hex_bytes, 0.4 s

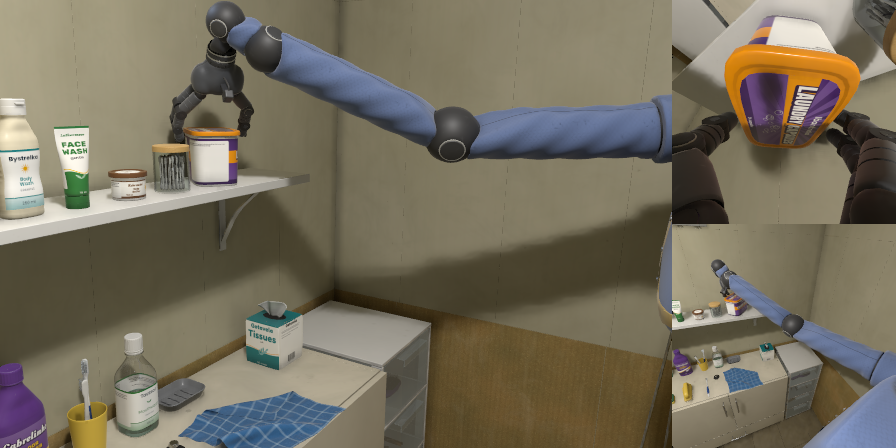R -283 77 1327, -24 82 52, -91 -1 -42, 122, tips 0 -73 176, 15 71 178, -15 71 178. Camera 717, 0 22 98, 100 -2 0

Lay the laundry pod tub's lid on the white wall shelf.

80080080080080080062580082E8048007AA8038007A87FD
